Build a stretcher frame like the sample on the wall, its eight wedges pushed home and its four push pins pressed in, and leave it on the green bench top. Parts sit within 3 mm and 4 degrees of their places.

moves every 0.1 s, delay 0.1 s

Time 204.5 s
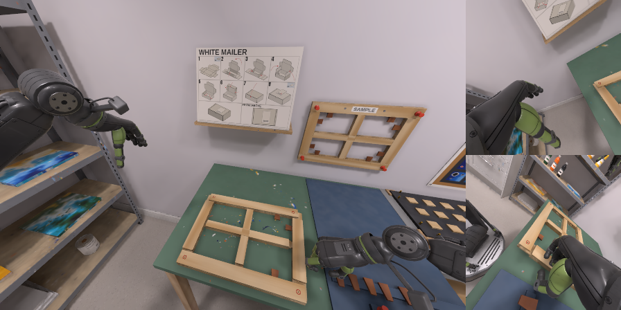C533 R567635297494600502403494525014t517526607i517568608m506543574r490541566l479539560e632563237 L422567350500600500495500400096t515512623i521394624m504394625r487393622l472396602e377556275

R554499492500500498500
R554500492499500497500
R554500492
R554499492500500498500e498503483
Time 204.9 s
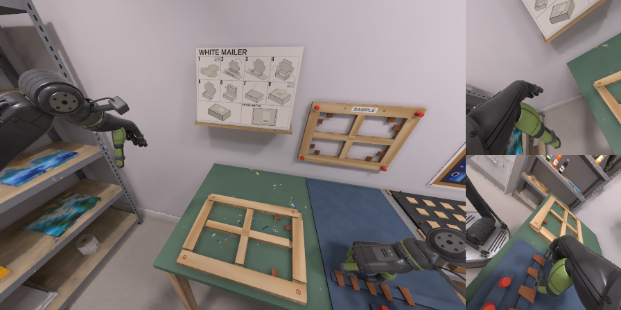C533 R591635293497600501403497525014t517526607i517568608m506543574r490541566l479539560e633563223 L422567350500600500495500400096t515512623i521394624m504394625r487393622l472396602e377556275

R554499492500500498500e497504486
R552500493500500498500e499502493
R547503493500500498500e499501498
R539508494
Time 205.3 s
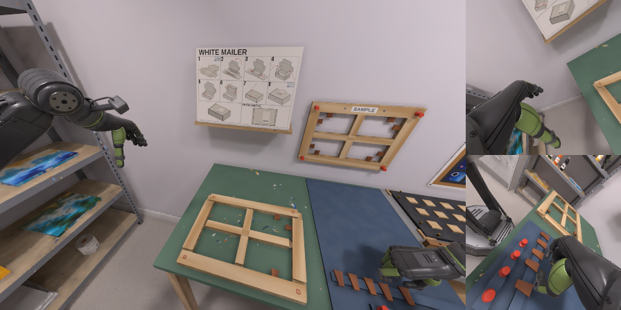C533 R614636290499600502403498526014t517526607i517568608m506543574r490541566l479539560e632564217 L422567350500600500495500400096t515512623i521394624m504394625r487393622l472396602e377556275

R523514497
R507517498
R500511499
R499503500500500499500
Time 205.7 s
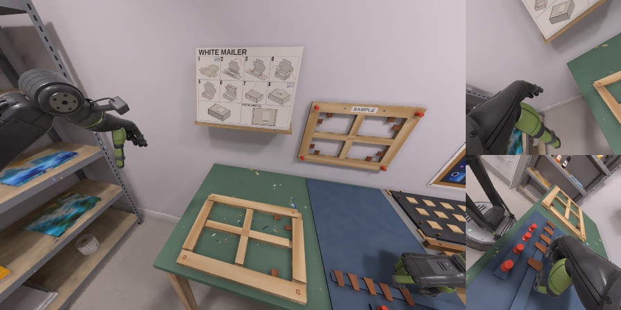C533 R622642288499600501403499525014t517526607i517568608m506543574r490541566l479539560e632564219 L422567350500600500495500400096t515512623i521394624m504394625r487393622l472396602e377556275

hold
hold
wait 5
R498498499
hold
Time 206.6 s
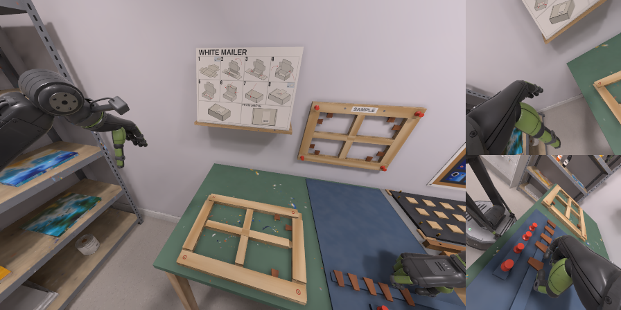C533 R622642288500600501403500526014t517526607i517568608m506543574r490541566l479539560e632564220 L422567350500600500495500400096t515512623i521394624m504394625r487393622l472396602e377556275

hold
hold
R500504499500500502500
R501509499501501504500
R501510500
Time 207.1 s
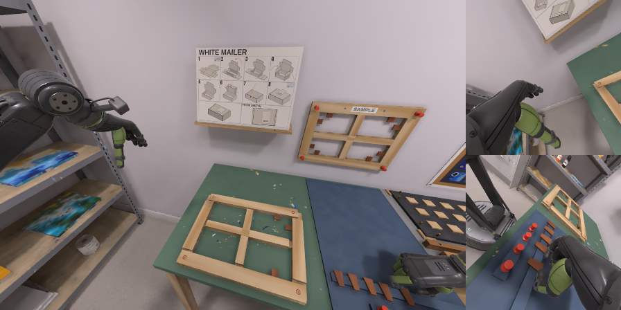C533 R622643288499600501403499526014t517526607i517568608m506543574r490541566l479539560e632564220 L422567350500600500495500400096t515512623i521394624m504394625r487393622l472396602e377556275

R500507500
hold
hold
R499499499
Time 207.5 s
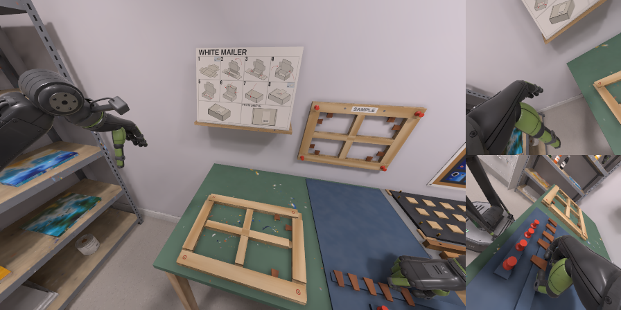C533 R622646289497600502404496526014t517526607i517568608m506543574r490541566l479539560e633564222 L422567350500600500495500400096t515512623i521394624m504394625r487393622l472396602e377556275

hold
Rt500505500i501495500
hold
Ri500495500
Ri500495500
Rt500498499i500498499
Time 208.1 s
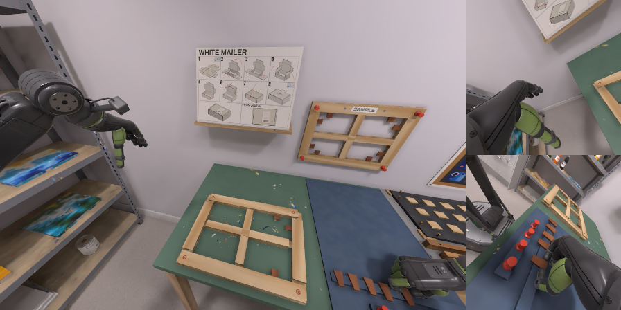C533 R622646289497600502404496526008t517530607i518564608m506543574r490541566l479539560e633564222 L422567350500600500495500400096t515512623i521394624m504394625r487393622l472396602e377556275

Rt500502498i501496498m500500498r500500498l500501498
Rt500506496i501494496m500500497r500500497l500500497
Rt501507497m500500497l501500497
Rt501508497i501492497m500500497r500500497l501500497
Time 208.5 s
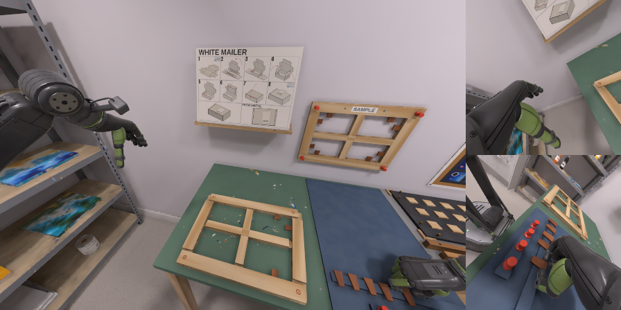C533 R622646289497600502404496526008t517529607i518562608m506543573r490541565l479539558e633564222 L422567350500600500495500400096t515512623i521394624m504394625r487393622l472396602e377556275

Rm500500497r500500497
Rm500500497l500500498
Rt500508496i502491496m500500497r500500497l500500498
hold
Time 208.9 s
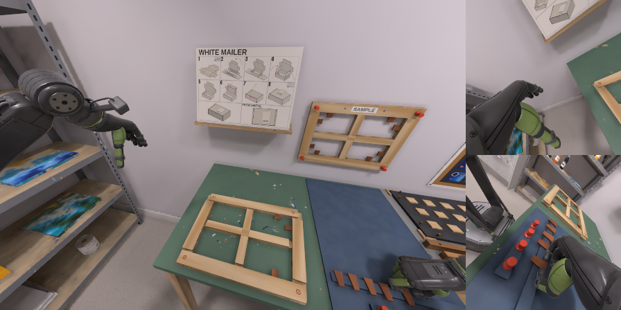C533 R622646289497600502404496526008t518530607i518562608m506543569r491540561l479539555e633564222 L422567350500600500495500400096t515512623i521394624m504394625r487393622l472396602e377556275

Rm500500497r499500497l500501498
hold
R499497499m500500497r500501498l500501498
R499489499
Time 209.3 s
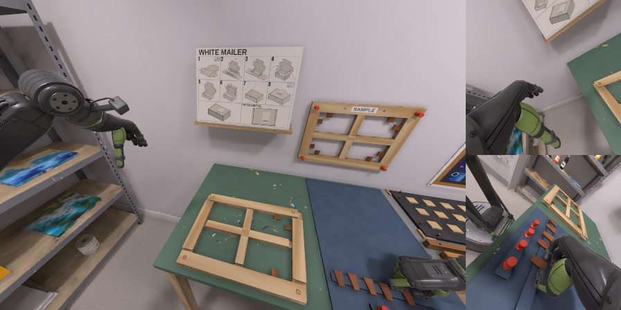C533 R622646289497600502404496526008t518530607i518562608m506543565r490540558l479540553e633564222 L422567350500600500495500400096t515512623i521394624m504394625r487393622l472396602e377556275

R498479500500499500500
R491474502500495500500m500501499r499501499l500501499
R480475504500490500500
R465484508500482499500
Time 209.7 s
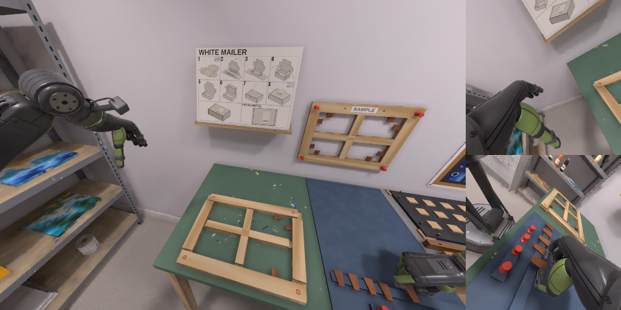C533 R621639289496600502403496523008t518530607i518563608m506544564r490541557l479541551e632564220 L422567350500600500495500400096t515512623i521394624m504394625r487393622l472396602e377556275

R453494512499476499500m500501499r500501499
R447499514499473500500
R446499513499473500500
R447499513500473500500e494494550
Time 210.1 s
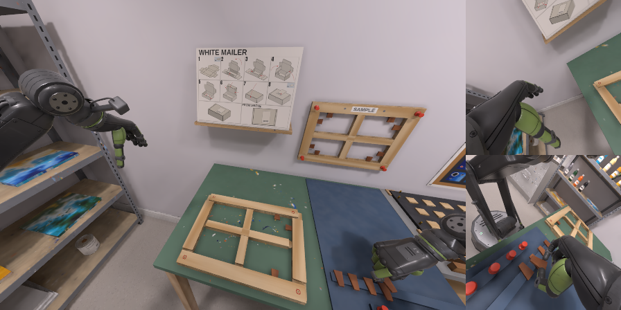C533 R603635294497600500400497491009t518530607i518563608m506545562r490542556l478541551e633562231 L422567350500600500495500400096t515512623i521394624m504394625r487393622l472396602e377556275

R447499512500473500500e489493554 Le500498499
R448499512500473500500e485495555
R448499512500473500500e479497556
R447498512500473500500e474496556
